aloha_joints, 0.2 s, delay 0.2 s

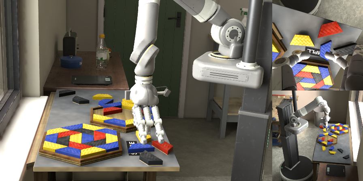R joints -33 51 46 108 -63 50 -35, 237 493 907, -3 3 -100, -63 77 4, 43, tips 0 -34 158, 30 120 162, 0 32 160, -30 122 159. Torso joints 837. Base. Camera -270 1809 1465, 36 -89 -28, -92 -39 5
[-0.576, 0.886, 0.803, 1.890, -1.108, 0.870, -0.610, 0.28, 0.000, -0.034, 0.158, 0.030, 0.120, 0.162, 0.000, 0.032, 0.160, -0.030, 0.122, 0.159, 0.837, 0.000, 0.000, 0.000]

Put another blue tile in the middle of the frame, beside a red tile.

[-0.646, 0.942, 0.796, 1.794, -1.130, 0.901, -0.545, 0.28, 0.000, -0.034, 0.158, 0.030, 0.124, 0.158, 0.000, 0.032, 0.160, -0.030, 0.125, 0.156, 0.836, 0.000, 0.000, 0.000]
